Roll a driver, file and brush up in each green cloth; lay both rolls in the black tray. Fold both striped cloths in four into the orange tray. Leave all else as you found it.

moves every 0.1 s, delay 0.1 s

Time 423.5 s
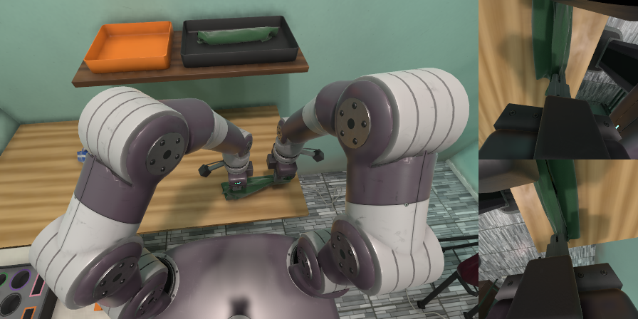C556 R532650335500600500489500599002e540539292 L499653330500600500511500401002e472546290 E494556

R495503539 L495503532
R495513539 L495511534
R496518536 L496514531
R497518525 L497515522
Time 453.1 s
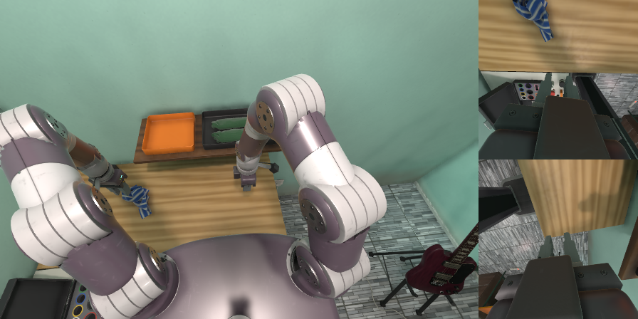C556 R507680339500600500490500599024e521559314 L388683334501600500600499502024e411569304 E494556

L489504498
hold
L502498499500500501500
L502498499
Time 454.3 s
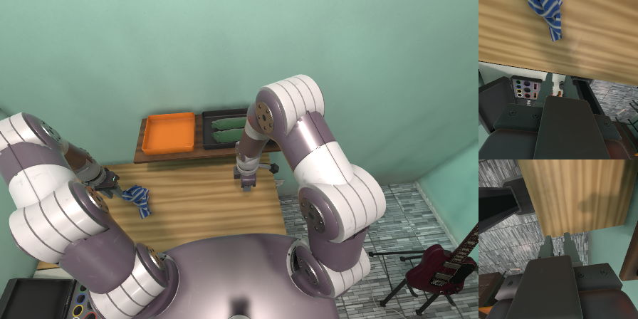C556 R508680339500600500490500599024e521559314 L383686334500600500599500511024e409570304 E494556

hold
hold
R501501499 L501501499
R502506499e500506502 L502506499e499506501
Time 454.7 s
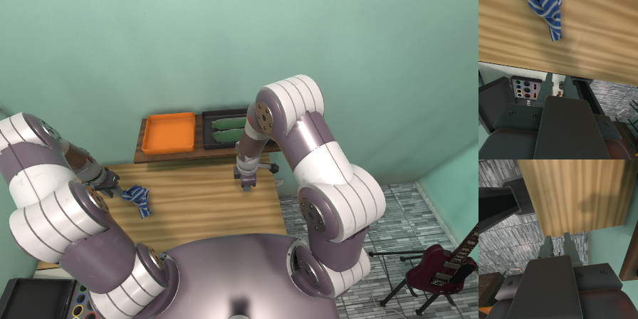C556 R508680340500600500490500599024e521559314 L383686334500600500599500511024e409571304 E494556

R502512499e500512501 L502511499e500512501
R501516499e500516501 L501516499e500517500
R501520499e499520503 L501520499e499520501
R501519499e499519502 L501519499e499519501
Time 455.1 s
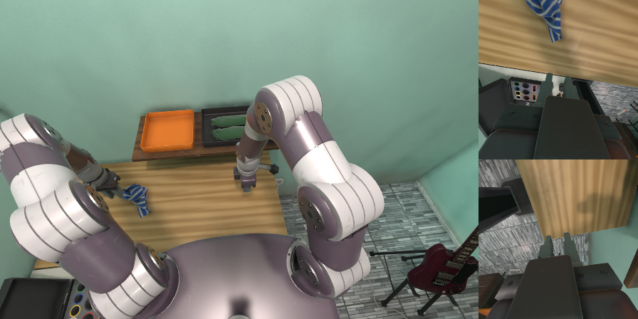C556 R508682340500600500490500599024e521560315 L383688334500600500599500511024e409572305 E494556

R501517499e500518501 L501516499e499517501
R501515499e500516500 L501514499e500516500
R501515499e500516500 L501514499e500516500
R501516499e500516501 L501515499e500517500
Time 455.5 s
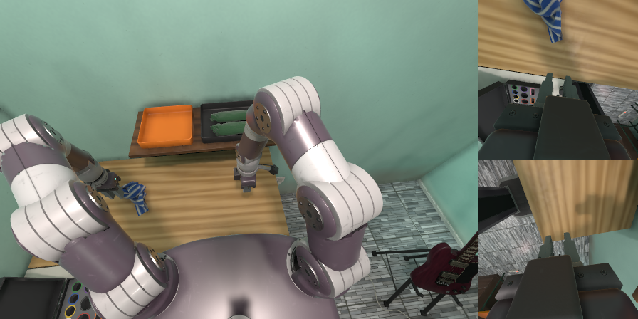C556 R508682339500600500490500599024e521560315 L383688334500600500599500511024e409572305 E494556

R501516499e500517501 L502516499e500517500
R501515499e501516500 L501514499e500516500
R501515499e500516500 L501514499e500516500
R501514499e500515500 L501514499e500516500
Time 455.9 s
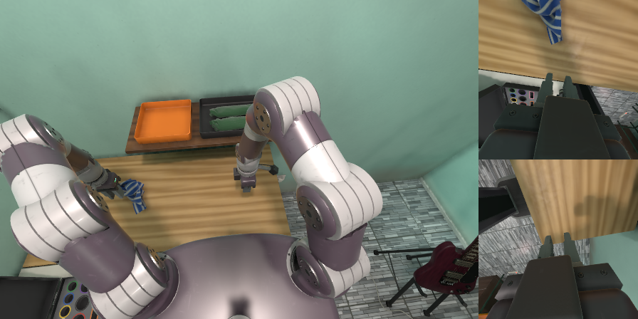C556 R508682339500600500490500599024e521560315 L383688334500600500599500511024e409572305 E494556

R501515499e500516500 L501515499e500516501
R501515499e500516500 L501514499e500516500
R501516499e500516500 L501515499e500517500
R502516499e500517501 L501516499e500517500
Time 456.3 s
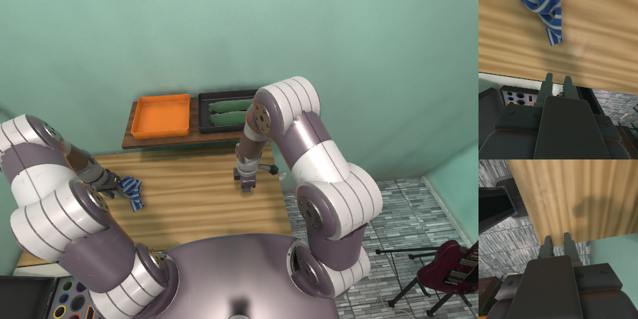C556 R508682339500600500490500599024e520560315 L383688334500600500599500511024e409572305 E494556

R502515499e501515500 L501514499e500516500
R501514499e500515500 L501514499e500515500
R501515499e500515500 L502514499e500516501
R501515499e500516500 L501514499e500516501
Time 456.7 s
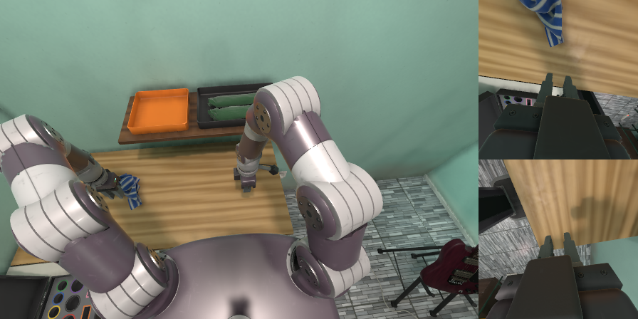C556 R508683339500600500490500599024e521561316 L383688334500600500599500511024e409572305 E494556

R501514499e500515500 L501514499e500515500
R501514500e500515501 L501514499e500515500
R501515499e500515501 L501514500e500515500
R501513499e500514500 L501513499e500515500
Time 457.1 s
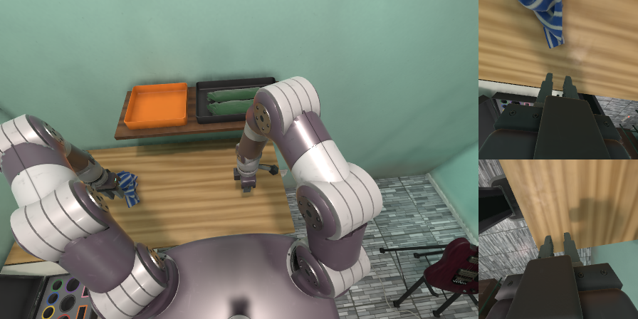C556 R508683339500600500490500599024e521561316 L383688334500600500599500511024e408572305 E494556

R501513499e500514499 L501513499e500514500
R501513499e501514500 L501512499e500514500
R501511499e501512499 L501510499e501512499
R501506499e502508497 L501505499e502508498
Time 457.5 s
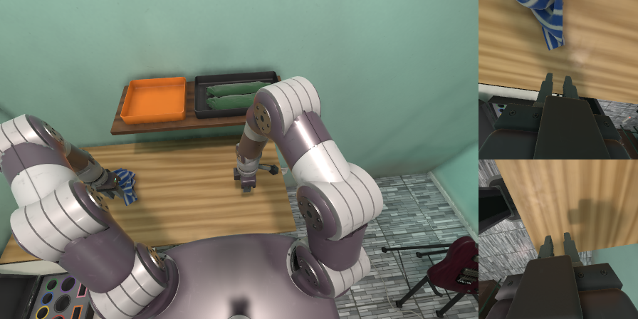C556 R508682339500600500490500599024e521560315 L383687334500600500599500511024e409572305 E494556

hold
hold
hold
L501500500
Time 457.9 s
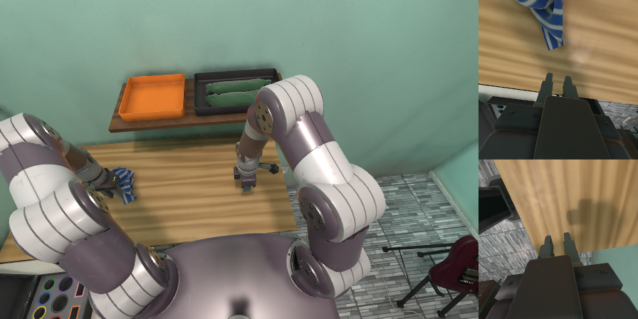C556 R508681339500600500490500599024e521559315 L383686334500600500599500511024e409571304 E494556

hold
L500504501500497500500
L498513503500491500500
L496519505500486500500
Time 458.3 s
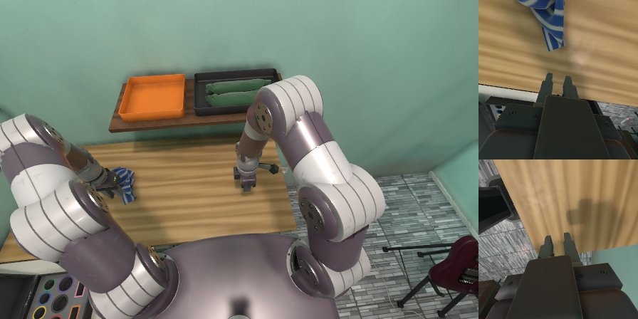C556 R508681339500600500490500599024e521559315 L382689335501600500598499517024e408574306 E494556

L495520506500485501500
L495520506500485501500
L496520505501485501500
L496519505501485501500
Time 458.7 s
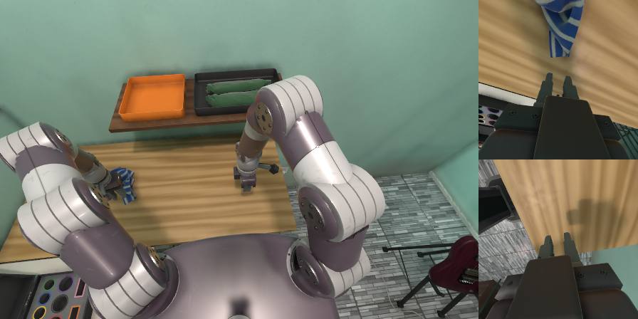C556 R508681339500600500490500599024e521559314 L380699337500600500592500540024e405583309 E494556

L496519505500485500500
L496520506500486500500
L495520506501486501500
L497515504501489501500
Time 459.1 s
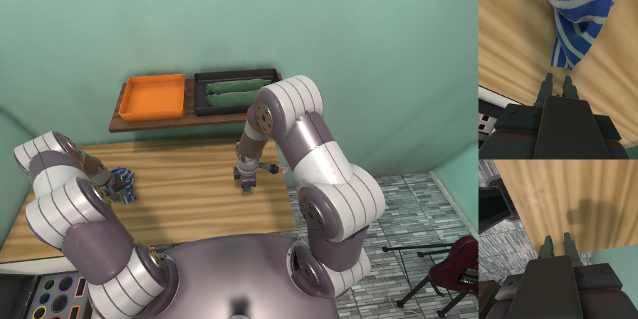C556 R508681339500600500490500599024e521559314 L378708340500600500580500559024e403592311 E494556

L500506501500495500500
hold
hold
hold
L500506500500502501500
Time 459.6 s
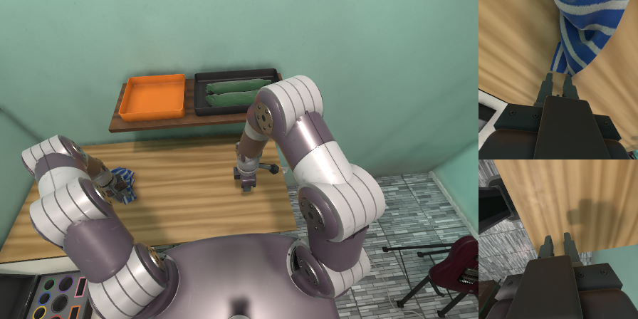C556 R508681339500600500490500599024e521559314 L377710341500600500578500563024e403594312 E494556

L499513501501503501500
L500516502501504500500
L500515502500504500500
L500510501
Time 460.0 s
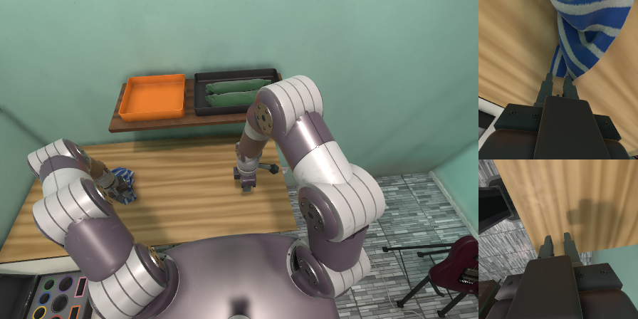C556 R508681339500600500490500599024e521559314 L377716341500600500581500559024e402601313 E494556

L501505500
L501504499
L501504499
L500503499
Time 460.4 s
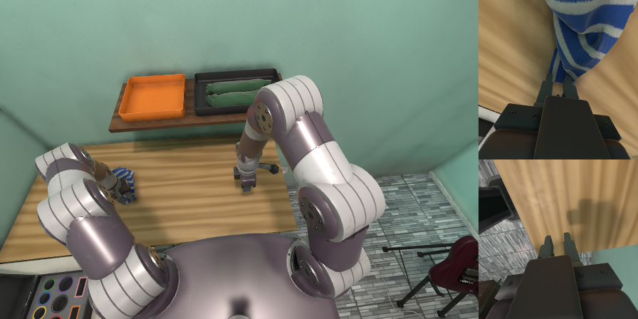C556 R508681339500600500490500599024e521559314 L377719342500600500581500558024e402603313 E494556

L501503500
L501502500
hold
hold
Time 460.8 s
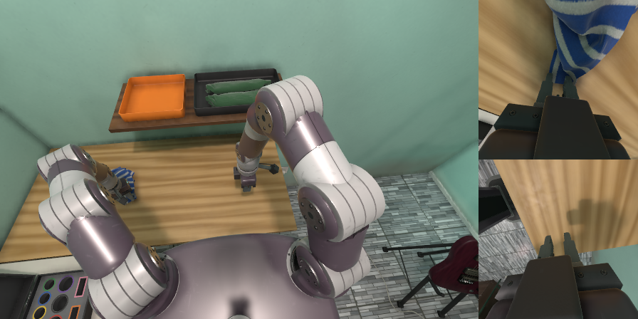C556 R508681340500600500490500599024e521559315 L376720342500600500581500558024e401604314 E494556

L501501499500501500494
hold
hold
hold
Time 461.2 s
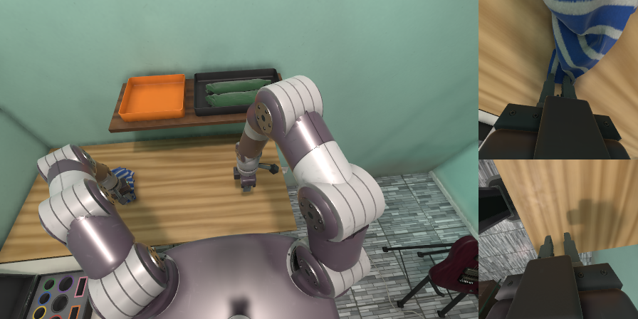C556 R508681339500600500490500599024e521559315 L376720342500600501582500557018e401604313 E494556

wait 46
L501500498500500501494
hold
hold
hold
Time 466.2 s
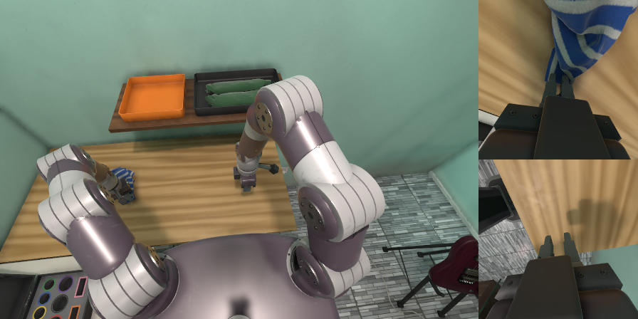C556 R508681339500600500490500599024e521559315 L376720342499600501582500557012e402604313 E494556

L501501499499500500496
hold
hold
hold
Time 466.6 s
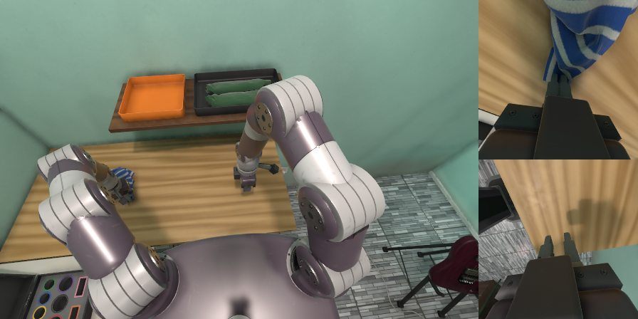C556 R508681339500600500490500599024e521559315 L376720342499600500582500557006e402604314 E494556

L501501498500500500494
hold
hold
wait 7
L501495498500500500510
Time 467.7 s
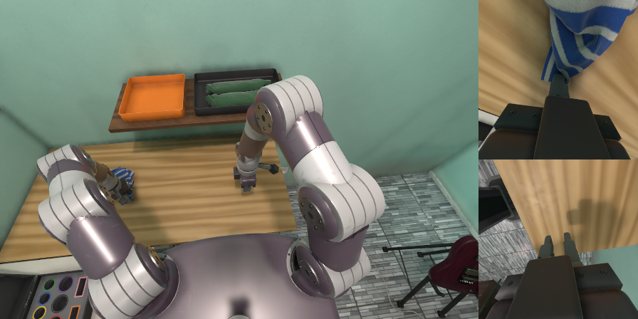C556 R508681339500600500490500599024e521559315 L376720342499600501582500557000e401604313 E494556

L501490497500500500512
L500487498
L500488497499501500500
L499491498499507500500
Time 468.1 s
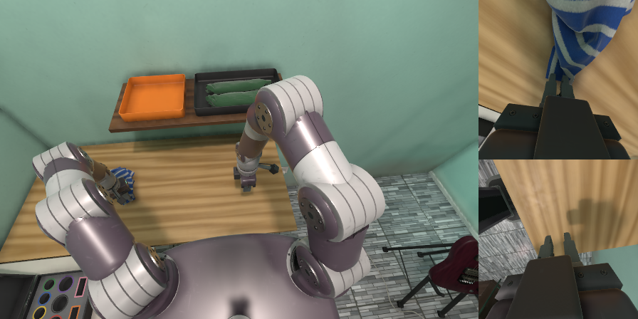C556 R508681339500600500490500599024e521559314 L376716341499600501582500557012e402600313 E494556

L498495498500514500500
L497496499500517500500
L497496499500518500503
L497496498500518500500
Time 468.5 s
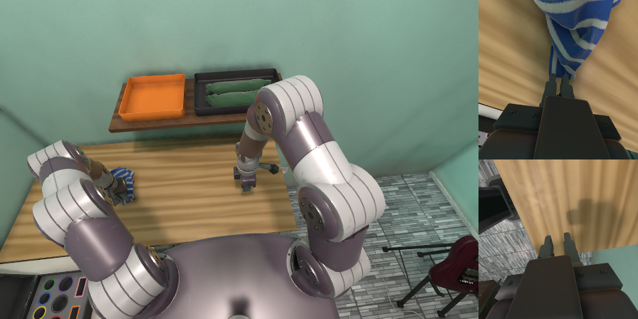C556 R508681339500600500490500599024e521559314 L375714341500600500592500539013e401599312 E494556

L497496498500518500500
L497496498500518500500
L497497499500518500500
L497497499500517500500
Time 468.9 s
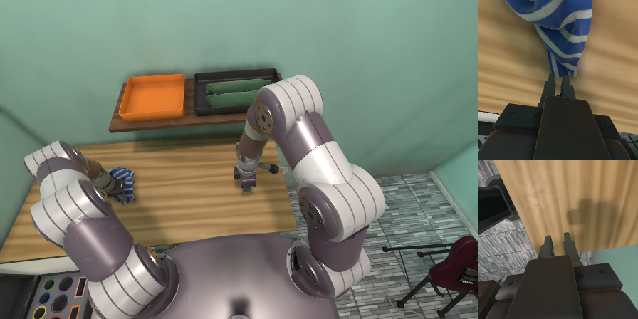C556 R508681339500600500490500599024e521559314 L373713340500600500599500512015e400598311 E494556

L497497498500517500503
L497496498501518500500
L498496498501518500500
L498497498500517500500
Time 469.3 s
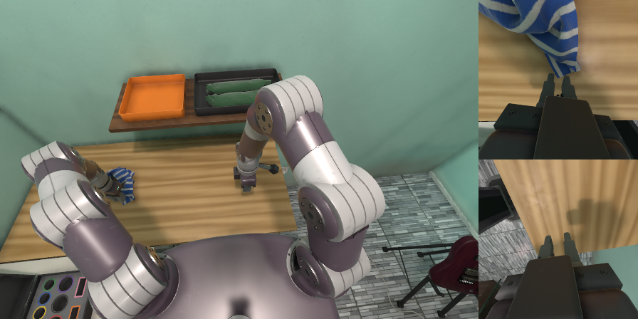C556 R508681339500600500490500599024e521559314 L372712340500600501599500484018e400598310 E494556

L497497498500517500500
L497496498500518501500
L497496499500518501503
L498496499500517500500
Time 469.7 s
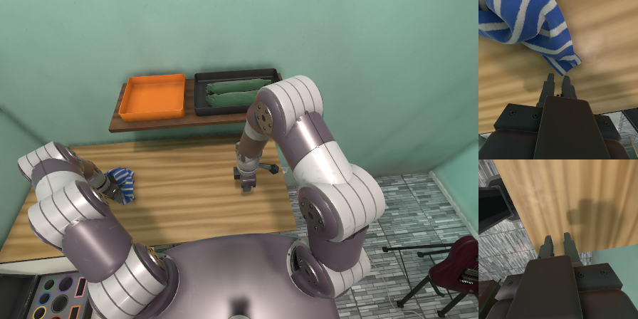C556 R508681339500600500490500599024e521559314 L370711340499600501591501458018e399597310 E494556

L497497498500517500500
L497497498500518500500
L497496498500518500500
L497496498500517500500
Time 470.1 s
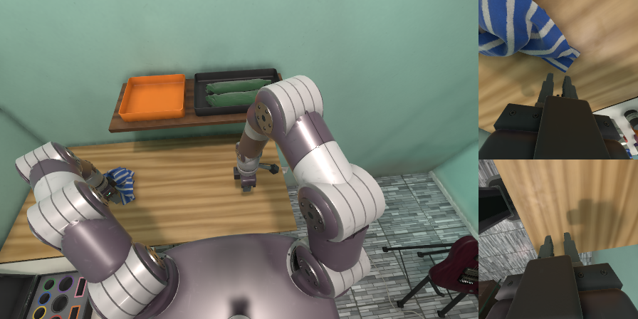C556 R508681339500600500490500599024e521559314 L368710339500600500576500435021e398597309 E494556

L498496498500516500500
L499497499500510500500
hold
hold
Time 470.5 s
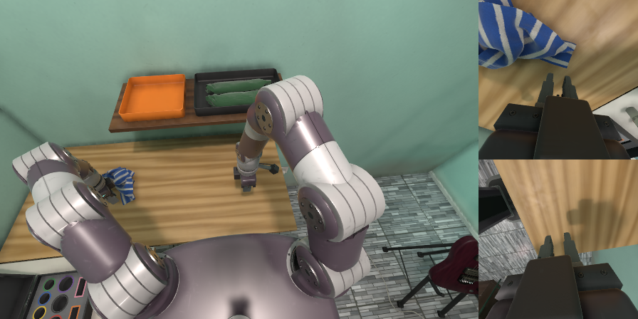C556 R508681339500600500490500599024e521559315 L367709339500600500562500421021e398597309 E494556

L504505501500504500500
L506510502500508500500
L507511503500509500500
L507511503500510500500
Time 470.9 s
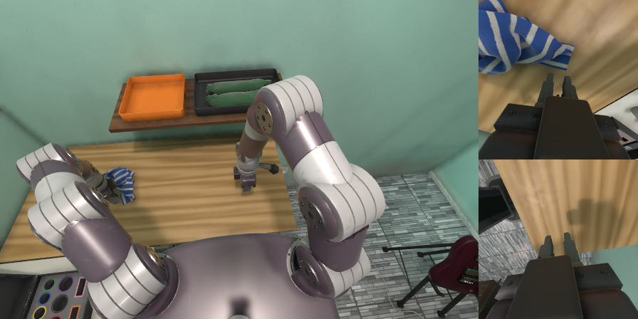C556 R508681339500600500490500599024e521559315 L369712340500600500556500417021e399600310 E494556

L507511503500510500500
L507511502501509500500
L504508501
L502505500
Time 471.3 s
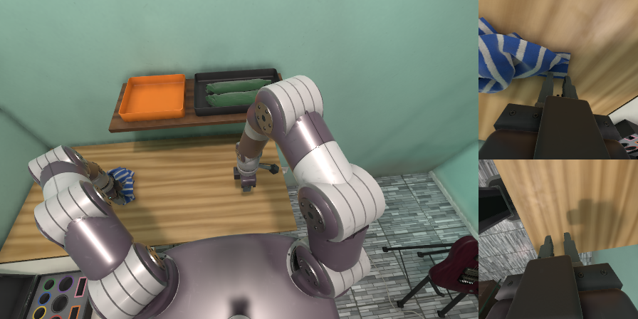C556 R508681339500600500490500599024e521559314 L371718341500600500544500410021e399604312 E494556

L501503500500500500500
L501503499
L501503499
L500503499500500501500
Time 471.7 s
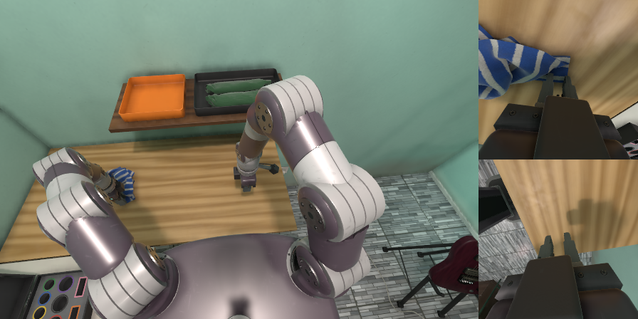C556 R508681339500600500490500599024e521559314 L371720341500600500543500410021e399606312 E494556

hold
L501501499
hold
hold
L501501499500500500494
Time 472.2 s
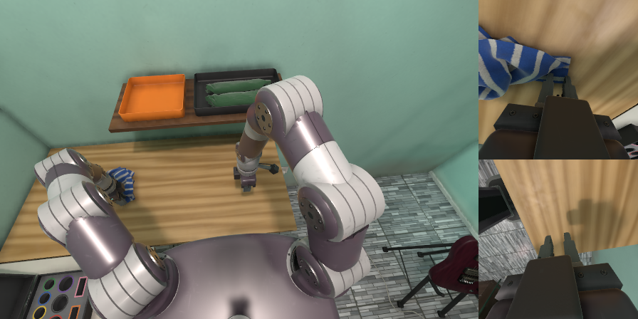C556 R508681340500600500490500599024e521559315 L371720342500600500543500410021e399606312 E494556

hold
hold
hold
L502501498500500500496
hold
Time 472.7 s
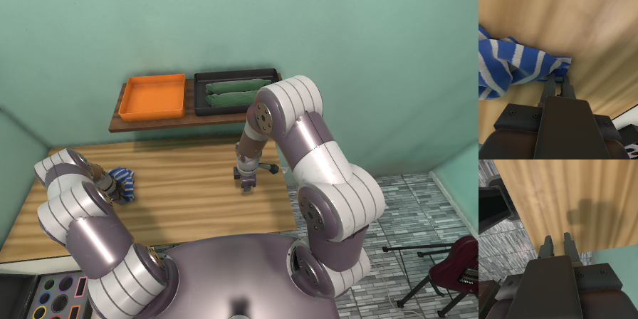C556 R508681340500600500490500599024e521559315 L371720342499600501543501410012e399606312 E494556

hold
hold
L501501499499500499496
hold
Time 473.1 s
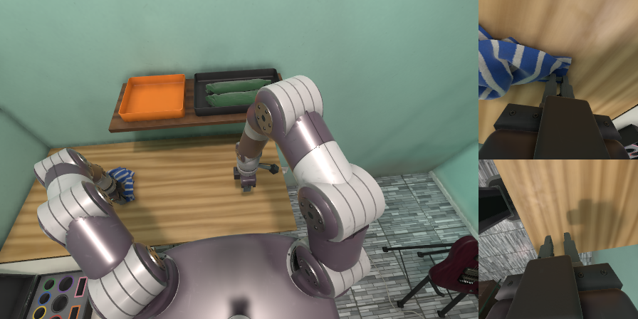C556 R508681339500600500490500599024e521559315 L371720342500600500543500410006e399606312 E494556

L501501498500500500500
hold
L502501498500500500495
hold
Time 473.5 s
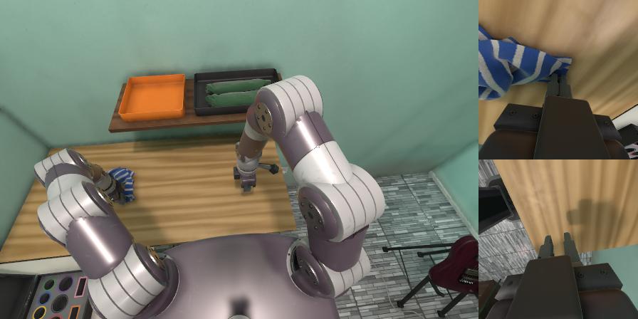C556 R508681339500600500490500599024e521559315 L371720342500600500543500410000e399606312 E494556

hold
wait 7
L502495498500495500500
L501490499500492500516
L499491501500494500500
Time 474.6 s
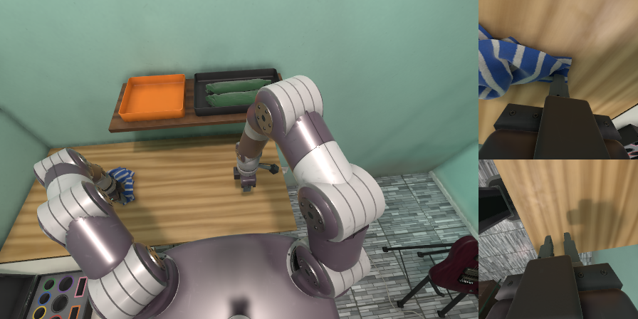C556 R508681339500600500490500599024e521559314 L371719341500600501547501412000e399604312 E494556

L499495501500498500532
L499497502
L498498502
L499499501
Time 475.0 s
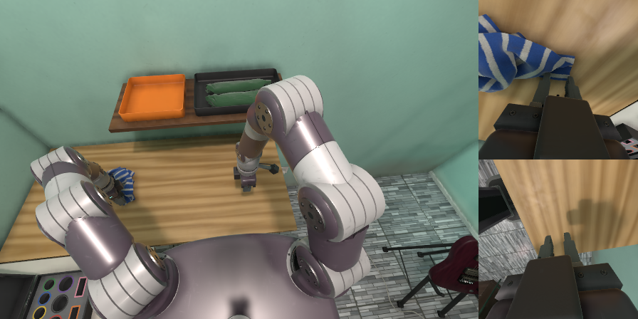C556 R508681339500600500490500599024e521559314 L370717342500600500550500413032e399604312 E494556

hold
hold
hold
L501501499
L501503499
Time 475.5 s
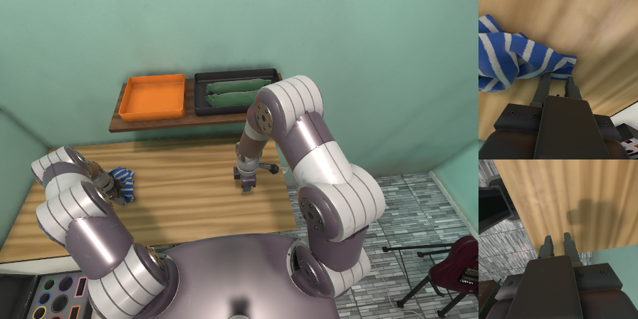C556 R508681339500600500490500599024e521559314 L370718343500600500550500413032e399605312 E494556

L501504500
L501504500
L501504499
L501504499
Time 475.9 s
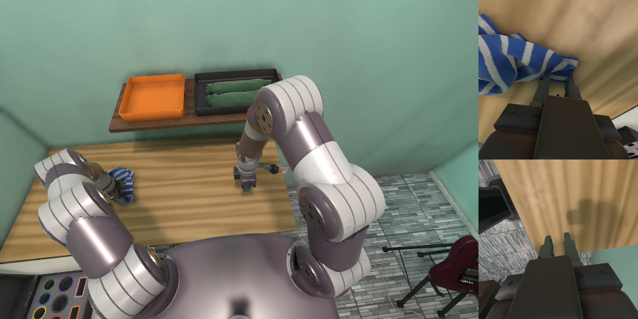C556 R508681339500600500490500599024e521559314 L370720343500600500550501413032e399607312 E494556

hold
hold
hold
L501503499499500500496
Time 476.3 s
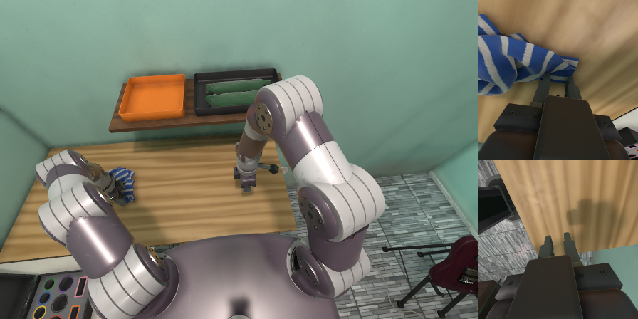C556 R508681340500600500490500599024e521559315 L370720343500600501550501413032e399607312 E494556

hold
hold
hold
L502503498499500500497
hold
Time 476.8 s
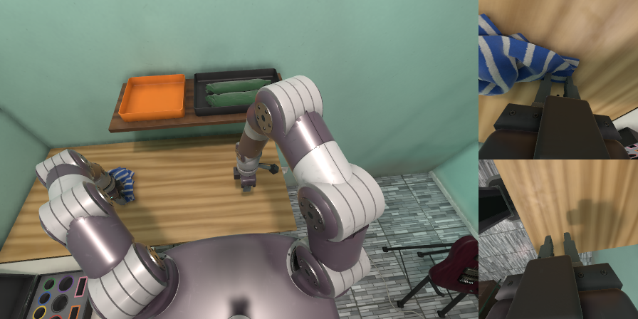C556 R508681340500600500490500599024e521559315 L369720343499600501550501413025e399607312 E494556

hold
hold
L502503497499500499496
hold
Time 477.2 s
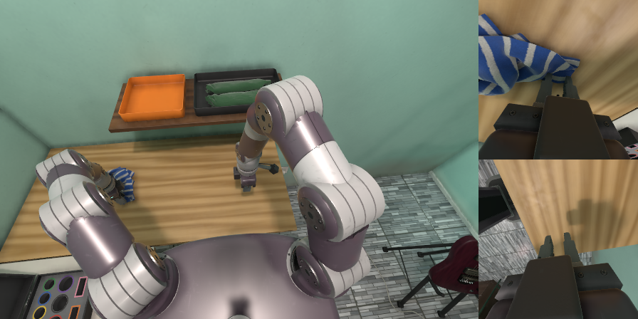C556 R508681340500600500490500599024e521559315 L369720343499600501550501413021e399607312 E494556

hold
hold
L502503497499500500496
hold
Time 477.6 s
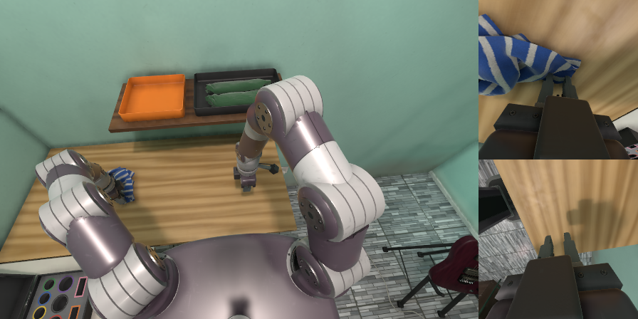C556 R508681339500600500490500599024e521559315 L369720343499600501550501413018e399607312 E494556

hold
hold
L502503497499500500496
hold
hold
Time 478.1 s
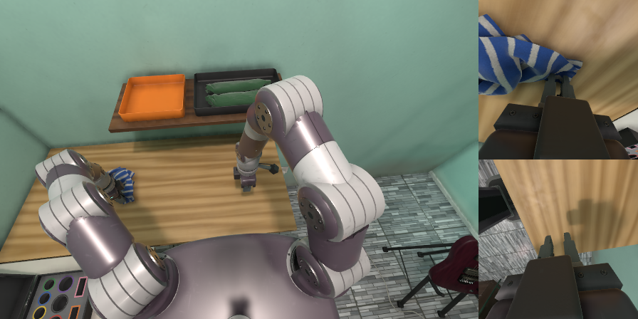C556 R508681339500600500490500599024e521559315 L369720343499600501550502414014e399607312 E494556

hold
L503503497499500499493
hold
L502503497499500500503
hold
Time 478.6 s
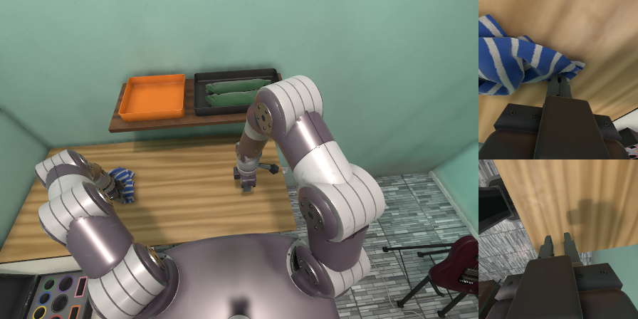C556 R508681339500600500490500599024e521559315 L369720343500600501550501414005e399607312 E494556

L502503497499500500495
hold
hold
hold
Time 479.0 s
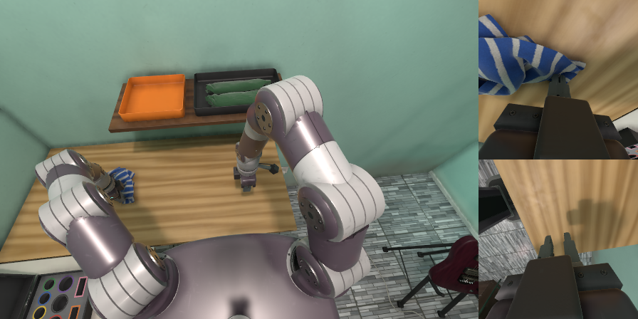C556 R508681339500600500490500599024e521559315 L369720343499600501550502414001e399607312 E494556

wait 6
L503499497
L504495496
L503492497499500500500
L503489497
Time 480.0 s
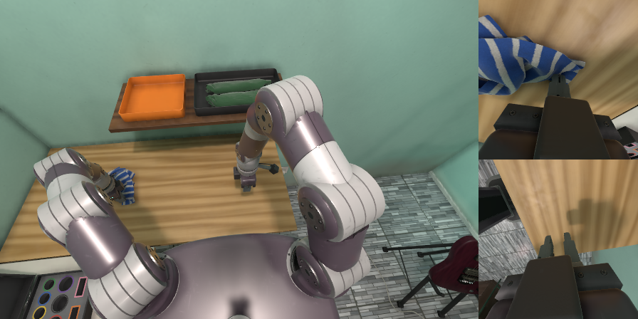C556 R508681339500600500490500599024e521559314 L371719342500600500550501414001e399605312 E494556

L506485495
L508480494
L508479494
L508481494
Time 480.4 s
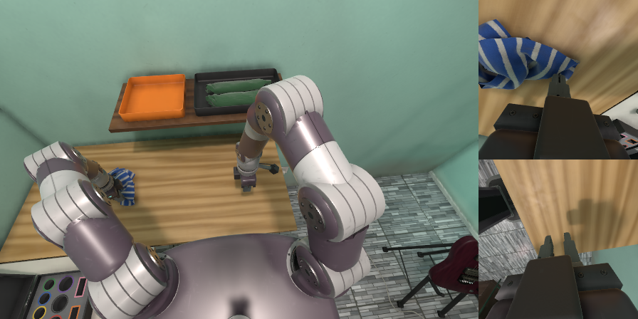C556 R508681339500600500490500599024e521559314 L373711340499600500550501414001e401596311 E494556

L505488496
hold
L501499499
hold
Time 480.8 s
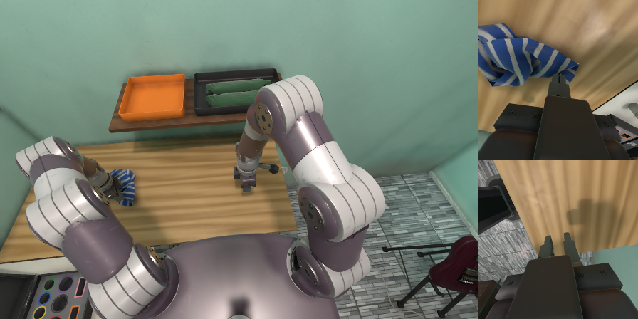C556 R508681339500600500490500599024e521559314 L374708339500600500550500414001e401593310 E494556

hold
L505485498
L509472498
L511467498
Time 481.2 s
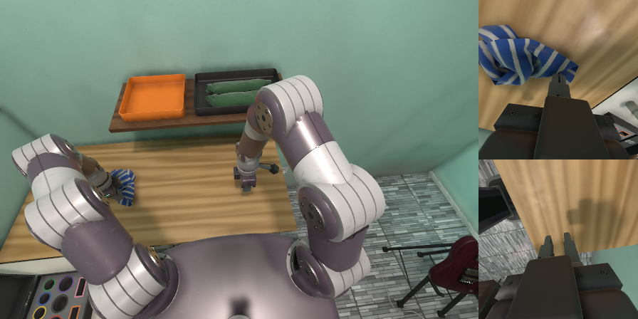C556 R508681339500600500490501599024e521559314 L376703339500600500551500414001e403588310 E494556

L511468498
L510468498
L510468498
L510468498
